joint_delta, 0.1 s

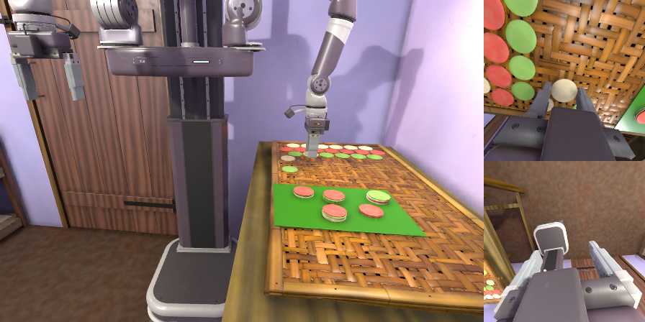R joints 7 17 21 124 0 19 -7, 347 -224 302, 0 0 -100, 0 -100 0, 94. L joints 86 45 49 100 -2 -14 2, 79 424 84, 1 0 -100, 100 -7 1, 51. Torso joints 840. Base. Camera 924 198 377, -93 -1 -37, -2 100 1

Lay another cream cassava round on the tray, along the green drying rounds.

R499500500500499500502500 L582524512484524480395499 B500500500
